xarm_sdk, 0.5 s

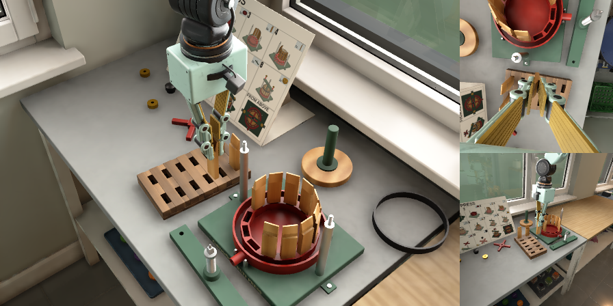R 764 208 170, 2 1 -100, -100 8 -2, 10. Base. Camera 319 -409 906, 44 55 -71, 78 -63 -1
arm.set_servo_cartesian([763.6, 208.0, 170.1, -179.1, 0.8, -94.6])
arm.set_gripper_position(47)
base.move(0.0, 0.0, 0.0)

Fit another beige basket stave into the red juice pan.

arm.set_servo_cartesian([732.4, 65.4, 163.3, -180.3, 0.1, -91.6])
arm.set_gripper_position(0)
base.move(0.0, -0.2, 0.0)
